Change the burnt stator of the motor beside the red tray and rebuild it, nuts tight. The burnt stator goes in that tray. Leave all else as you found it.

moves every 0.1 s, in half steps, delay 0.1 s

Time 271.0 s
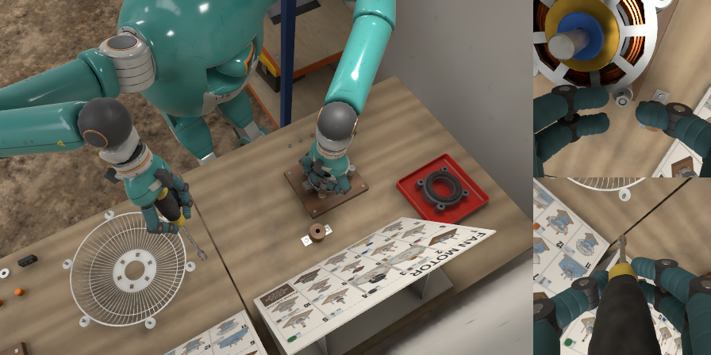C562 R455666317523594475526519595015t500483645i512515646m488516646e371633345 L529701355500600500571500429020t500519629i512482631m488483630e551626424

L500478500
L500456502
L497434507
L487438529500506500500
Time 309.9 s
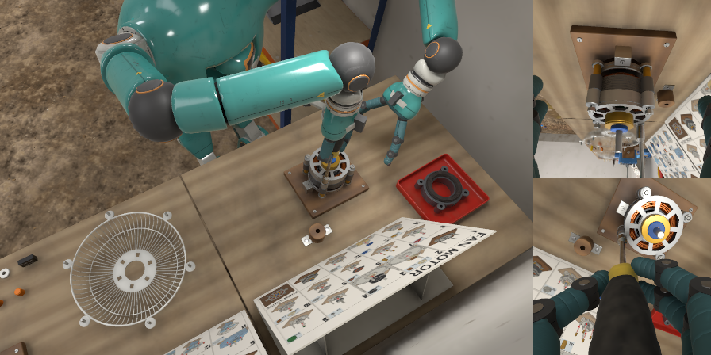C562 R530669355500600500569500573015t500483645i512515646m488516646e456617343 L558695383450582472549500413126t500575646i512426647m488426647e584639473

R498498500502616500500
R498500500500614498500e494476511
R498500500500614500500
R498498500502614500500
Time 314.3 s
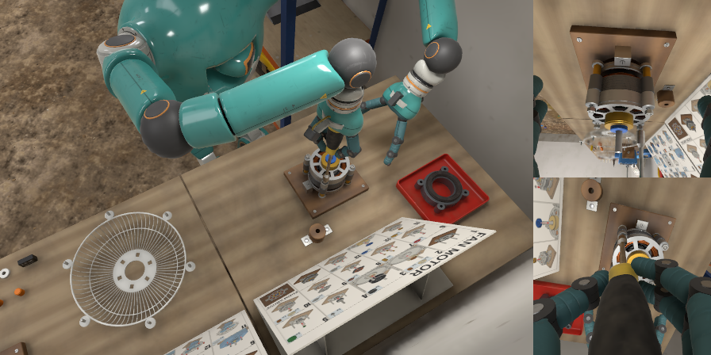C562 R530667355500600500424500565015t500483645i512515646m488516646e459627340 L558695382450582472549500413126t500575646i512426647m488426647e584640473

R500500500500444500500
R500500500500464498500
R500500500500480500500
hold
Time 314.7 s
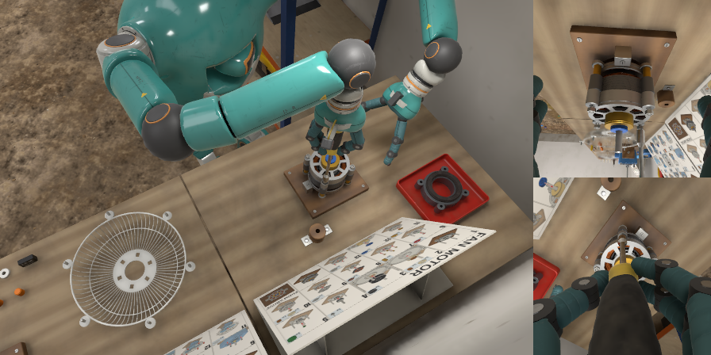C562 R530667355500600501405500532015t500483645i512515646m488516646e459628339 L558695382450582472549500413126t500575646i512426647m488426647e584639473

hold
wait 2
R500504500
R500508502
R500508500
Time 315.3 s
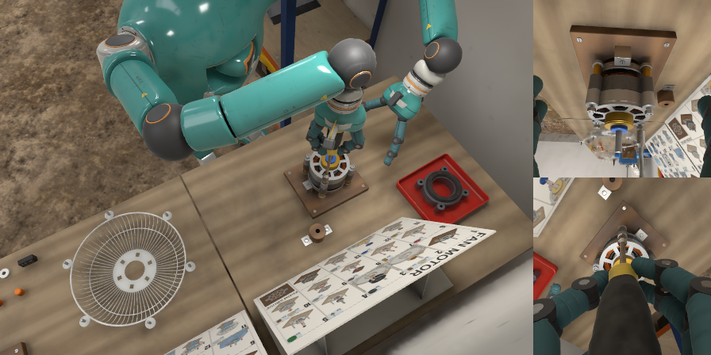C562 R530667355500600501405500531015t500483645i512515646m488516646e459628339 L558695382450582472549500413126t500575646i512426647m488426647e584639473

R500508500
hold
R500502500
hold
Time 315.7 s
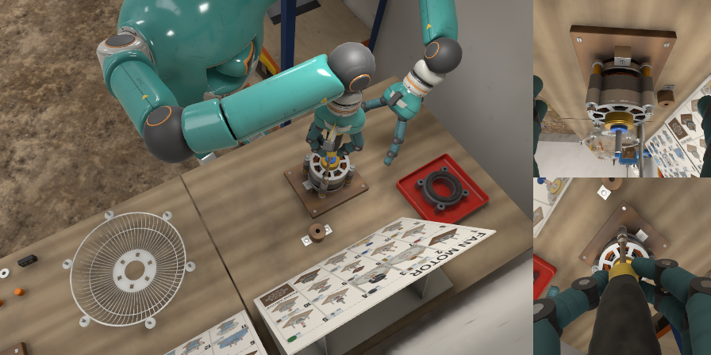C562 R530669355500600500405500531015t500483645i512515646m488516646e459629339 L558695382450582472549500413126t500575646i512426647m488426647e584639473

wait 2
R500500500500548500500
R500500500500598500500e494486503
R500500500500618500500
R500500500500618500500
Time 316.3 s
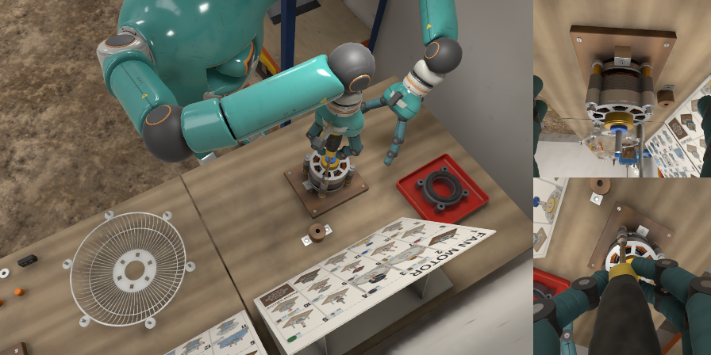C562 R530669355500600500429500571015t500483645i512515646m488516646e458627340 L558695382450582472549500413126t500575646i512426647m488426647e584640473

R502500498500618500500e495482505
R502500498502618500500
R500498498502618500500
R500500498500618500500e491482506
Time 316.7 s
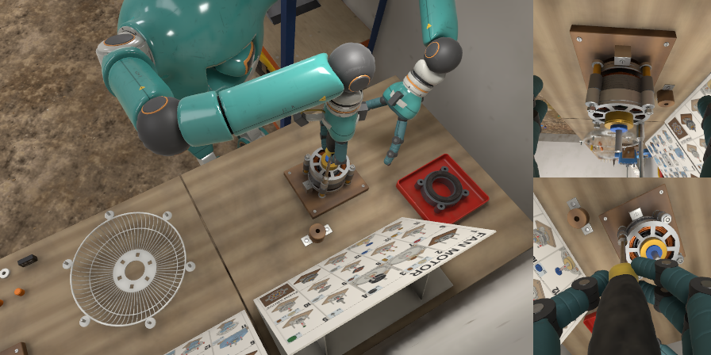C562 R530669355500600500498500600015t500483645i512515646m488516646e458625340 L558695382450582472549500413126t500575646i512426647m488426647e584639473

R500500500500618500500
R498498500500618500500
R498498498502618500500e491480506
R498500498502620500500
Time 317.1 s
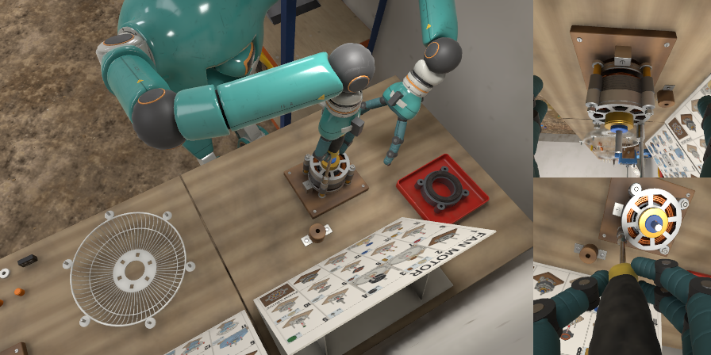C562 R529669355500600500576500565015t500483645i512515646m488516646e457622341 L558695383450582472549500413126t500575646i512426647m488426647e584640473

R498498500500618500500
R498498500500618500500e496480509
R498500500500620500500
R498500500500618500500e494478511
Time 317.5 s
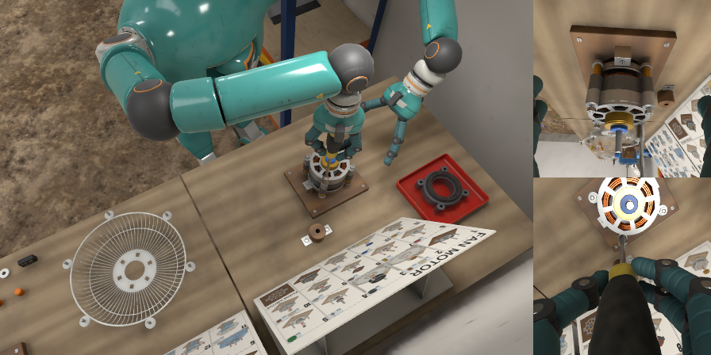C562 R529669355500600500596500471015t500483645i512515646m488516646e455616343 L558695382450582472549500413126t500575646i512426647m488426647e584639473

R498498502500618500500
R498498502500618500500e496478513
R498500502500618500500
R498500502500618500500e497476515
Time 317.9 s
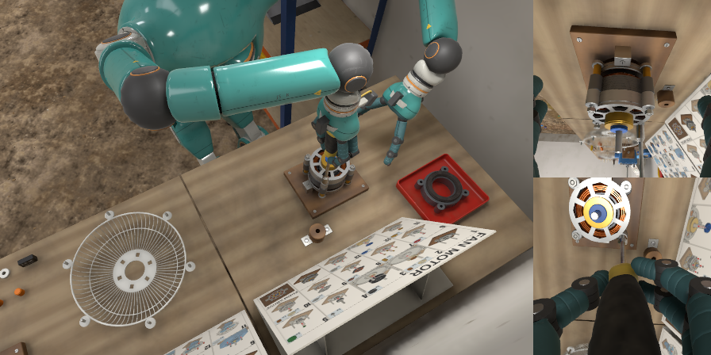C562 R529669355500600500549500413015t500483645i512515646m488516646e455613345 L558695382450582472549500413126t500575646i512426647m488426647e584640473

R500500502502618500500
R500498502500620500500e497476519
R500498502500620500500
R500498502500610500500e500476520
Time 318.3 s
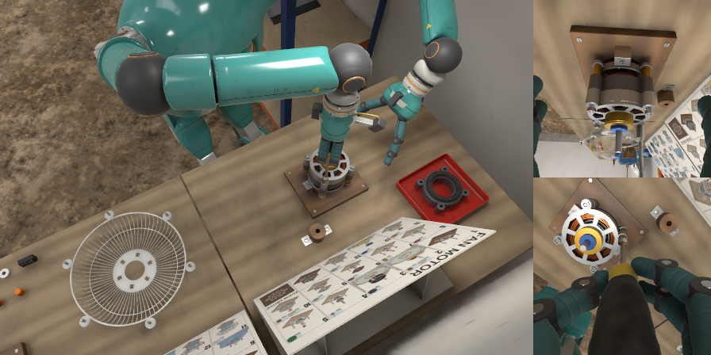C562 R529669355500600500463500407015t500483645i512515646m488516646e454608349 L558695382450582472549500413126t500575646i512426647m488426647e584640473

R500492500500570500500
R500484500500518500500
R498488500500454500500
R498494498500404500500e500516486
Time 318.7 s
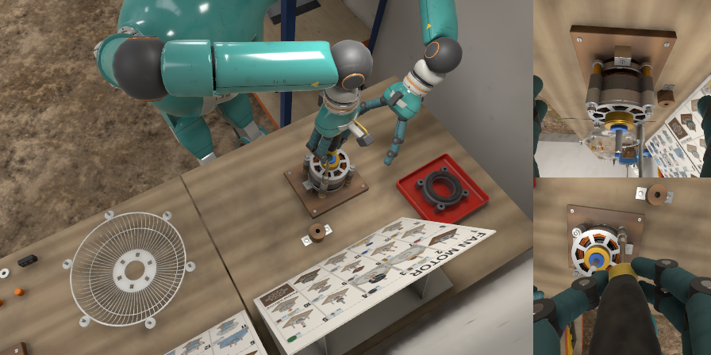C562 R529668355500600500422500437015t500483645i512515646m488516646e454605352 L558695383450582472549500413126t500575646i512426647m488426647e584639473

R500500498500382502500
R502498498498380500500
R500500498498380500500e501522484
R500500498500380500500
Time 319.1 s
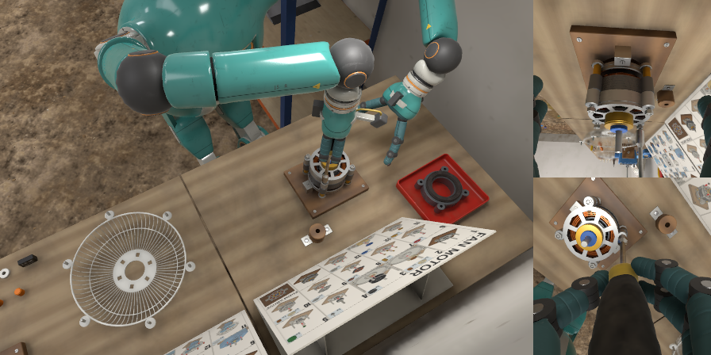C562 R529667355500600500490500401015t500483645i512515646m488516646e454609348 L558695382450582472549500413126t500575646i512426647m488426647e584640473

R502500498500380500500e502520487
R502500498500380500500
R502500500500380500500e504518489
R502500498500380500500
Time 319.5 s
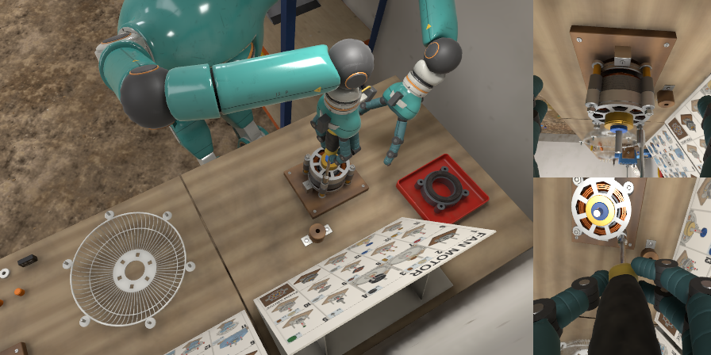C562 R529667355500600500579500438015t500483645i512515646m488516646e455615344 L558695382450582472549500413126t500575646i512426647m488426647e584639473

R502498500500380500500
R500500500498380500500e507518493
R502500500498380500500
R502500502500380500500e503518493
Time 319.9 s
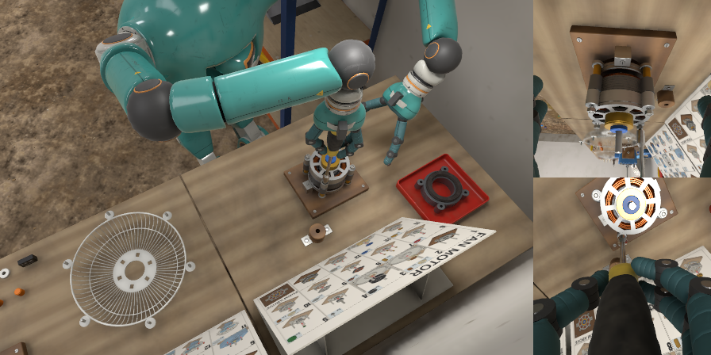C562 R529667355500600500599500512015t500483645i512515646m488516646e456618343 L558695382450582472549500413126t500575646i512426647m488426647e584639473

R502500502500382500500
R500498502500380500500e505514495
R500498502500378500500
R500500502498380500500e503514495
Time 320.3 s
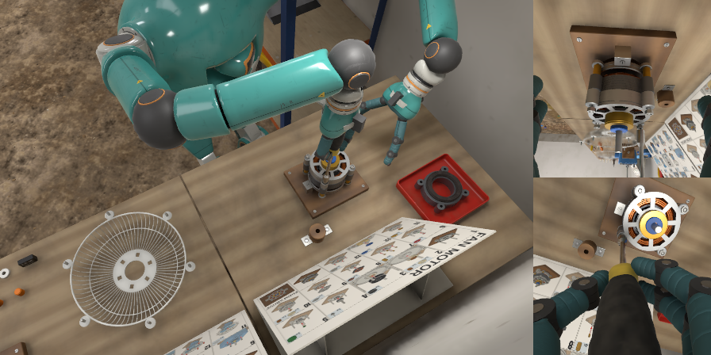C562 R530667355500600500553500585015t500483645i512515646m488516646e457622341 L558695382450582472549500413126t500575646i512426647m488426647e584639473

R502502502498380500500
R500500502500380500500e501514496
R500500502500380500500
R498498500500384500500
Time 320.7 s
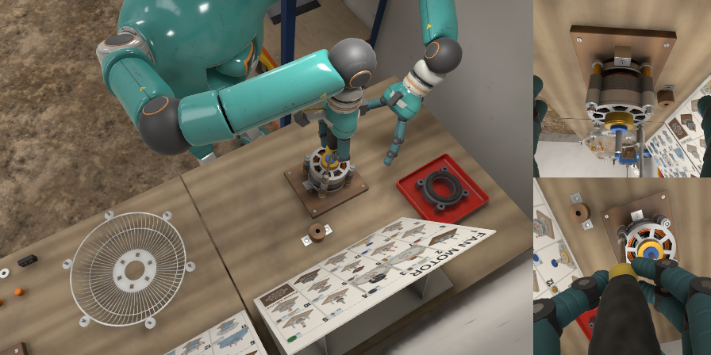C562 R530667355500600500466500594015t500483645i512515646m488516646e458626340 L558695382450582472549500413126t500575646i512426647m488426647e584639473

R500498500500400500500e502510498
R500500500500422500500
R500500502500446500500
R498500500500466500500
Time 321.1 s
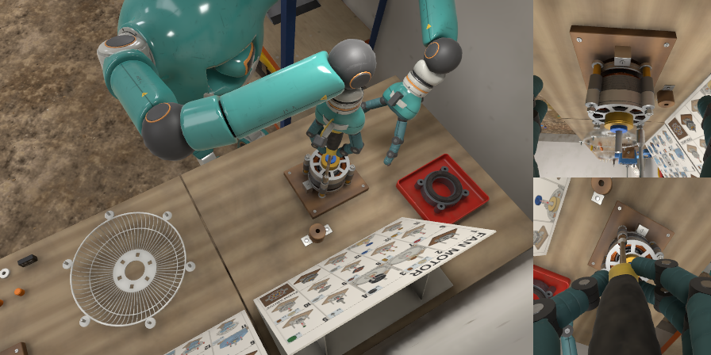C562 R530667355500600500411500547015t500483645i512515646m488516646e459628340 L558695382450582472549500413126t500575646i512426647m488426647e584640473

R500500500500482498500
R500498500
hold
hold
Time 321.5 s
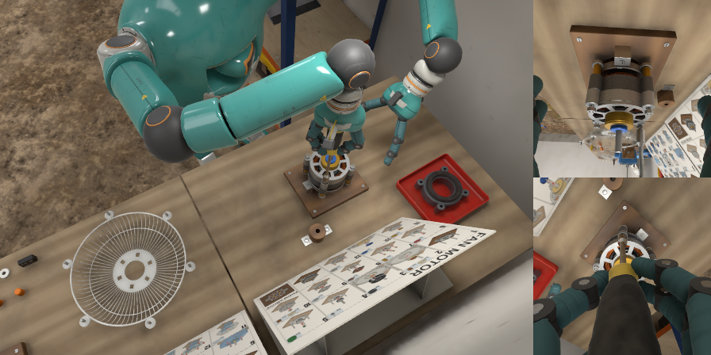C562 R530667355501600500405500531015t500483645i512515646m488516646e459629339 L558695382450582472549500413126t500575646i512426647m488426647e584640473

hold
R500504500
R500508500
R500508500
R500508500
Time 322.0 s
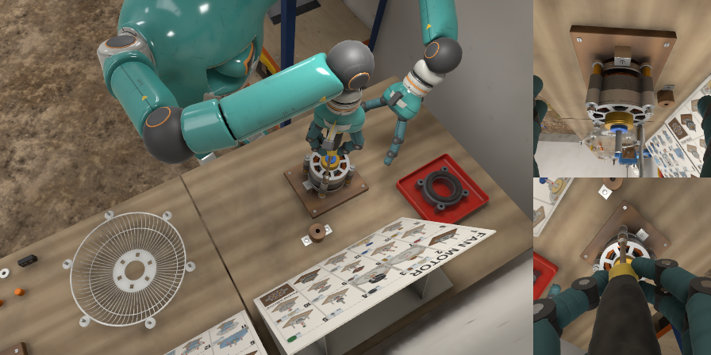C562 R530668355501600500405500531015t500483645i512515646m488516646e459630339 L558695382450582472549500413126t500575646i512426647m488426647e584640473

hold
hold
R500510498t500520491i500484493m500486495
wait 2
R500502500
R500498500
R498496500
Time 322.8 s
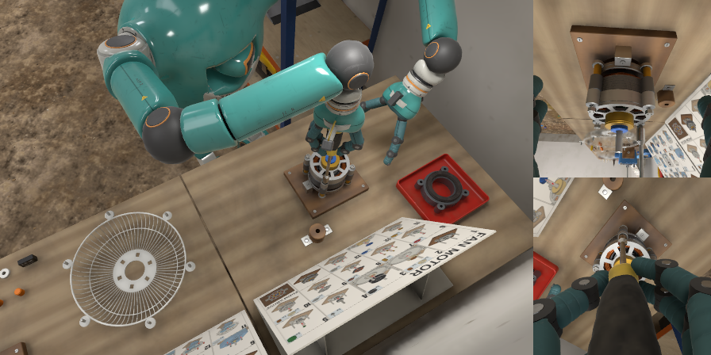C562 R530668355501600500405501531015t500483645i512515646m488516646e459630339 L558695383450582472549500413126t500575646i512426647m488426647e584640473

hold
R498500500
R500504500
R500506498
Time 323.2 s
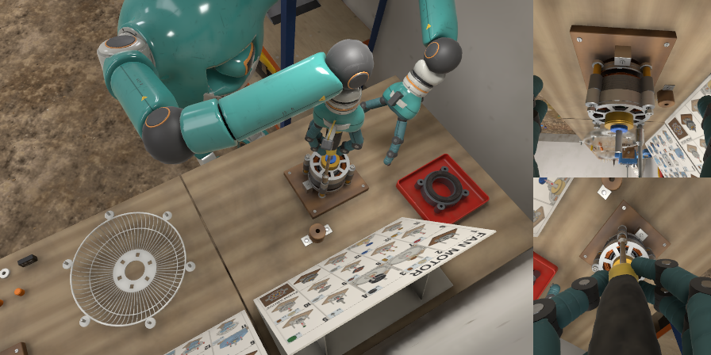C562 R529668356501600500405500531015t500483645i512515646m488516646e459630339 L558695383450582472549500413126t500575646i512426647m488426647e584640473

R500506498
R500508500
hold
hold
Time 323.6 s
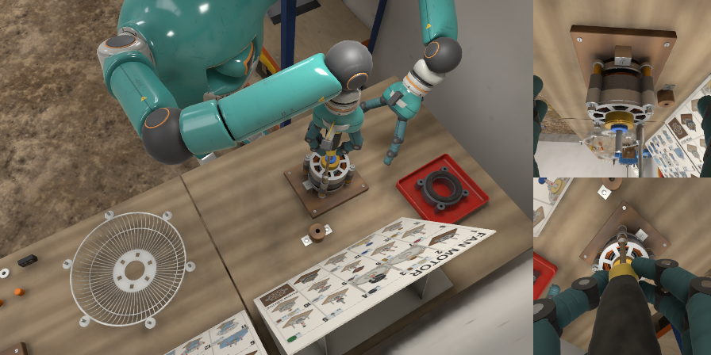C562 R529668356501600500405501531015t500483645i512515646m488516646e459630339 L558695383450582472549500413126t500575646i512426647m488426647e584640473

R502508498
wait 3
R500502500
R500498500
R502496500e501490504
hold
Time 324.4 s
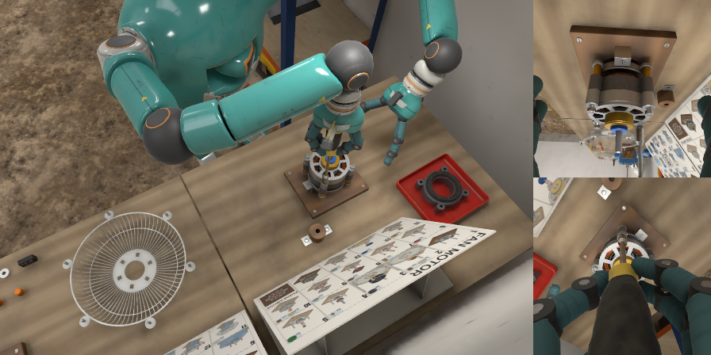C562 R529668355500600501405500531015t500483645i512515646m488516646e459630339 L558695382450582472549500413126t500575646i512426647m488426647e584640473

R500500498
R500504498
R500506500
R500506500
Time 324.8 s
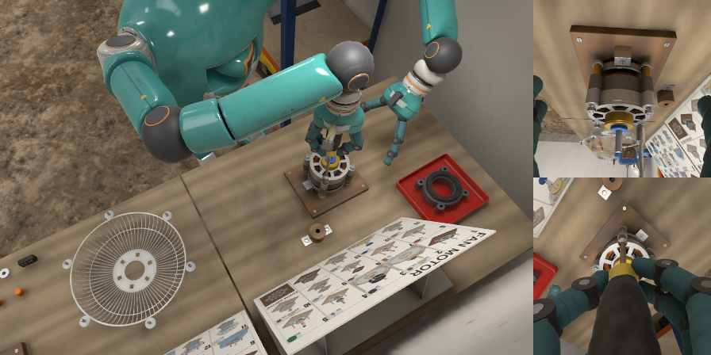C562 R529669355500600501405500531015t500483645i512515646m488516646e459629339 L558695382450582472549500413126t500575646i512426647m488426647e584640473

R500504500
R500502500
hold
hold
R500500500
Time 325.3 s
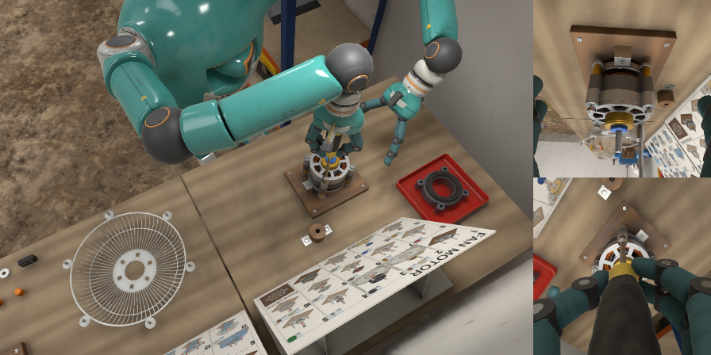C562 R529669355501600501405500531015t500483645i512515646m488516646e459630339 L558695382450582472549500413126t500575646i512426647m488426647e584640473

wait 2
R502500500500548502500
R502500500500598502500
R502500500500616500500e492484503
R500500498500618500500
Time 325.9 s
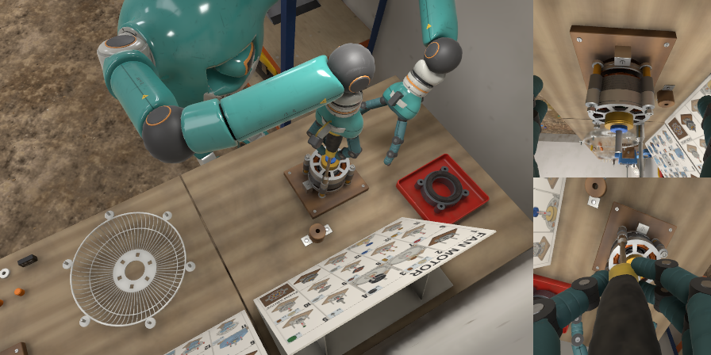C562 R530670355500600500429500570015t500483645i512515646m488516646e459629339 L558695382450582472549500413126t500575646i512426647m488426647e584640473

R500498498500618500500
R500500498500620500500e495482505
R500500498500618500500
R500498498500618500500
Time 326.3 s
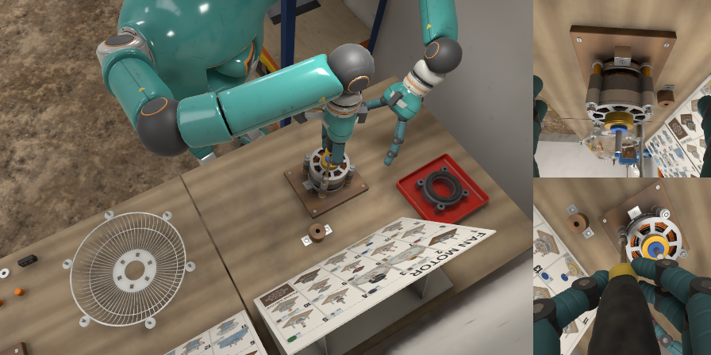C562 R530670355500600500510500600015t500483645i512515646m488516646e458625340 L558695382450582472549500413126t500575646i512426647m488426647e584640473

R500498498502618500500e493482505
R498500498502620500500
R498500500500620500500
R498498500500618500500e493480507
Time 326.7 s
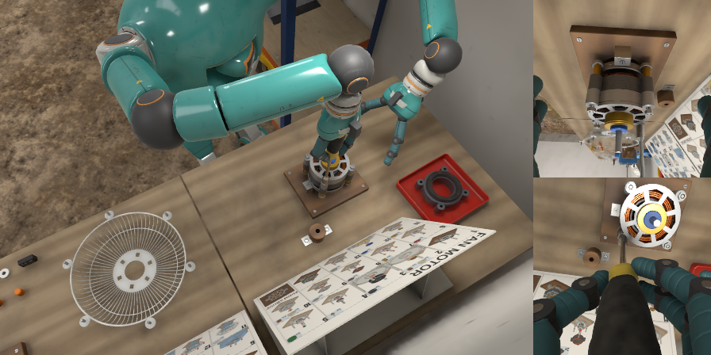C562 R529670354500600500589500546015t500483645i512515646m488516646e456621341 L558695382450582472549500413126t500575646i512426647m488426647e584640473

R498500500500618500500
R498500500500618500500e494478509
R498500500500618500500
R498498500500618500500e494478511
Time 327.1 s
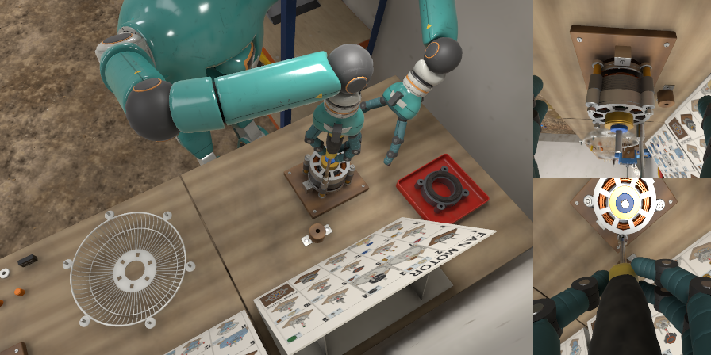C562 R529670355500600500596500471015t500483645i512515646m488516646e456618343 L558695382450582472549500413126t500575646i512426647m488426647e584639473

R498498500500618500500
R498498502500618500500
R498498502500618498500e494476513
R498500502500618498500
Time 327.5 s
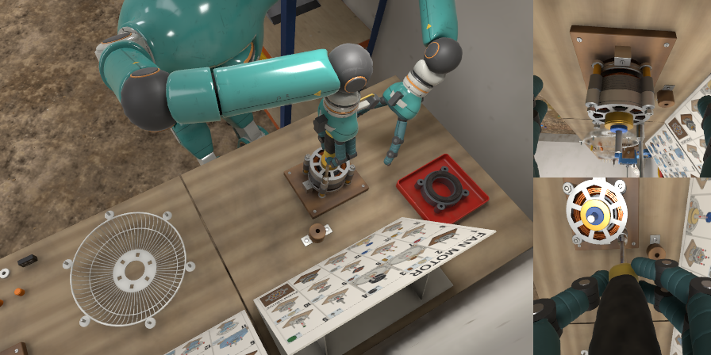C562 R529670355500600500529500404015t500483645i512515646m488516646e454613346 L558695382450582472549500413126t500575646i512426647m488426647e584640473

R500498502502620500500e497476517
R500498502502620500500
R500500502500618500500
R500498502500610500500e502476520
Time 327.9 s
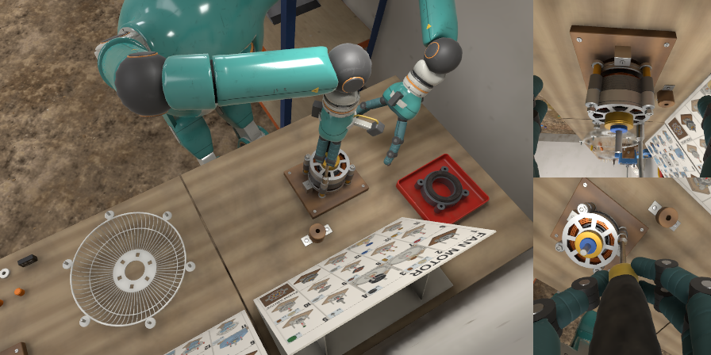C562 R528670355500600500453500412015t500483645i512515646m488516646e454609348 L558695382450582472549500413126t500575646i512426647m488426647e584640473

R500490502500568500500
R500484502500516500500
R500488500500454500500
R500496498498406500500e501516486
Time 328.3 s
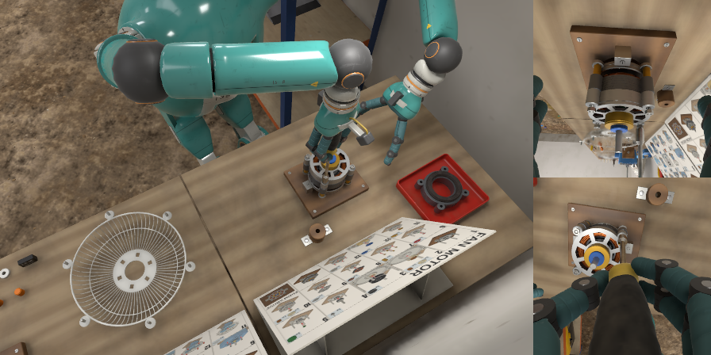C562 R529668356500600500425500433015t500483645i512515646m488516646e454606351 L558695383450582472549500413126t500575646i512426647m488426647e584640473

R499500496498384500500
R500500498500380500500e503522483
R499500496500380500500
R500498498498380500500
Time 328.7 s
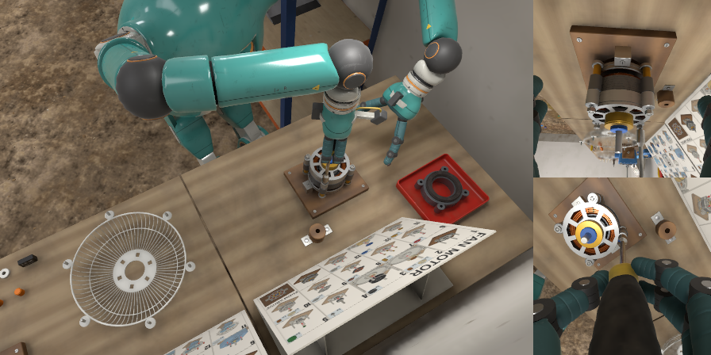C562 R529668355500600500501500400015t500483645i512515646m488516646e454610347 L558695382450582472549500413126t500575646i512426647m488426647e584639473

R500500498498380500500e506520489
R502500498500380500500
R502498498500382500500e504518491
R502500498500380500500
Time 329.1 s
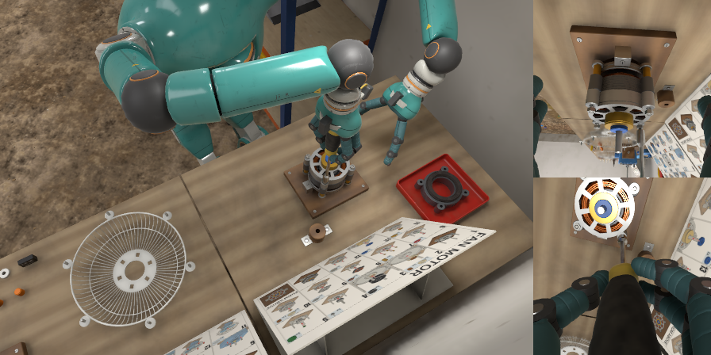C562 R529667354500600500585500447015t500483645i512515646m488516646e455616344 L558695382450582472549500413126t500575646i512426647m488426647e584640473

R502500500498378500500e504518491
R502500500498380500500
R502500502500380500500e505514495
R502502502500380500500
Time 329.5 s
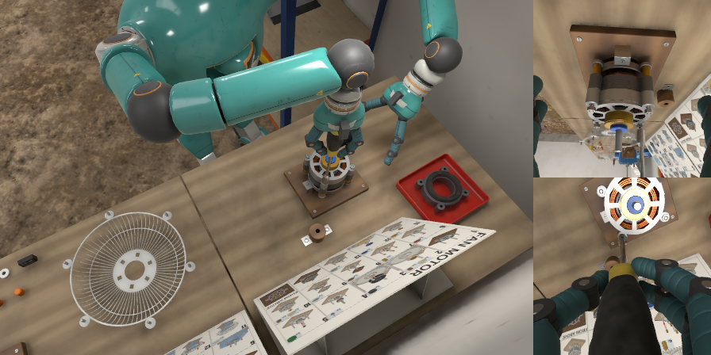C562 R529667354500600500597500523015t500483645i512515646m488516646e456619342 L558695382450582472549500413126t500575646i512426647m488426647e584639473

R502500502498380500500
R500498502498380500500e505516495
R500500502500380500500
R500498502500380500500e505516495
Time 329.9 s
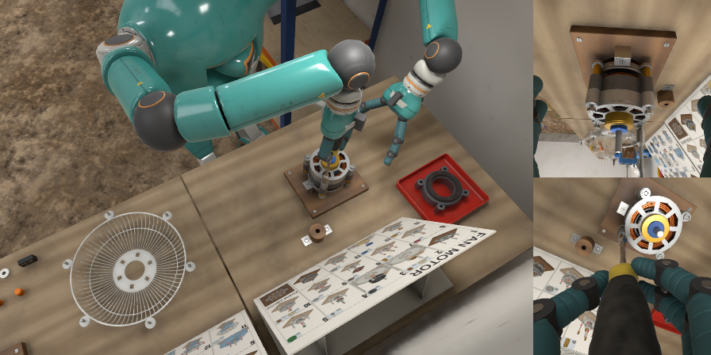C562 R529667355500600500543500590015t500483645i512515646m488516646e457623341 L558695382450582472549500413126t500575646i512426647m488426647e584640473

R502500502500380500500
R500500502498380500500e506508499
R500502502498380500500
R498498500500382500500
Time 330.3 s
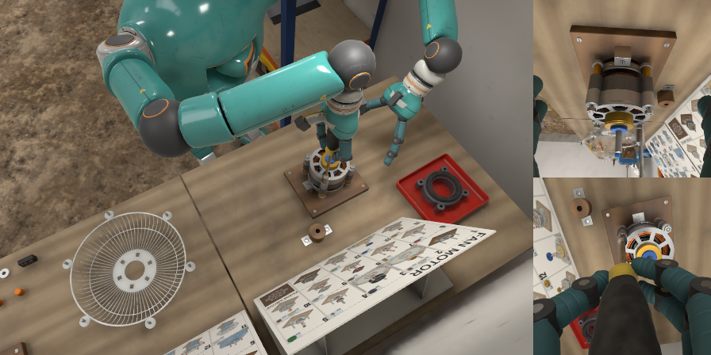C562 R530668355500600500456500590015t500483645i512515646m488516646e458626340 L558695382450582472549500413126t500575646i512426647m488426647e584639473

R498500500500400500500
R500500500500422500500e502504500
R500498500500446500500
R498498500500466500500
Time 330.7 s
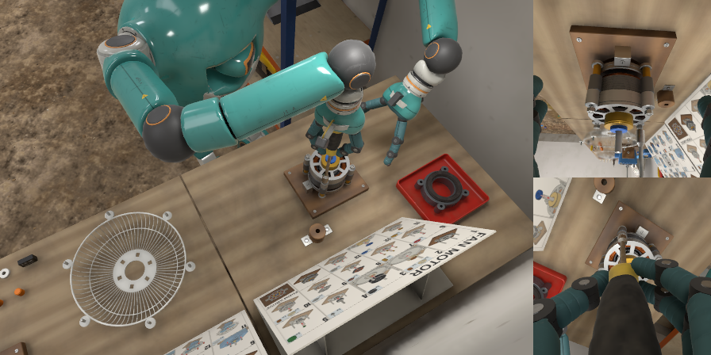C562 R530668355500600500409500542015t500483645i512515646m488516646e459629339 L558695382450582472549500413126t500575646i512426647m488426647e584640473

R500500500500484500500
R500500500
hold
hold
hold
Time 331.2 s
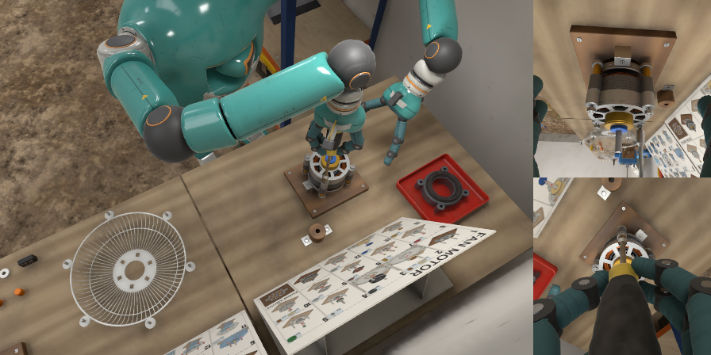C562 R529668355500600501405500532015t500483645i512515646m488516646e459629339 L558695382450582472549500413126t500575646i512426647m488426647e584640473

hold
R502500502
R502504502500498500500
R500506502
R500508500
R500506500
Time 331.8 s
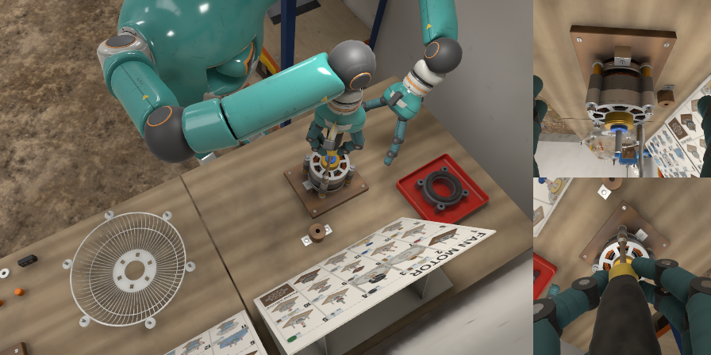C562 R530668356500600501405500531015t500483645i512515646m488516646e459630339 L558695382450582472549500413126t500575646i512426647m488426647e584640473

R500506500
hold
hold
hold
